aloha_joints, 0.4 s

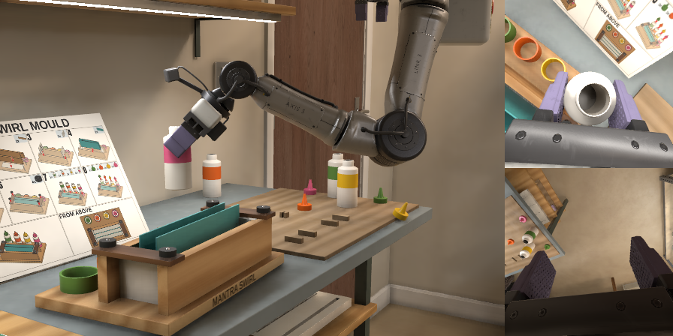R joints 32 131 -38 130 118 -70 40, 250 -500 516, 0 0 -100, -49 -87 0, 94. L joints 3 20 24 106 15 -72 1, 484 525 221, 64 27 -72, 34 -94 -5, 50. Torso joints 739. Base. Camera -35 1707 388, 29 -94 -16, -96 -30 0
[0.048, 0.348, 0.422, 1.847, 0.264, -1.255, 0.016, 0.53, 0.553, 2.289, -0.665, 2.265, 2.059, -1.219, 0.695, 1.00, 0.739, 0.000, 0.000, 0.000]

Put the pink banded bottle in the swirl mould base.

[0.029, 0.320, 0.428, 1.686, 0.307, -1.050, -0.029, 0.47, 0.552, 2.288, -0.664, 2.266, 2.059, -1.219, 0.696, 1.00, 0.739, 0.000, 0.000, 0.000]
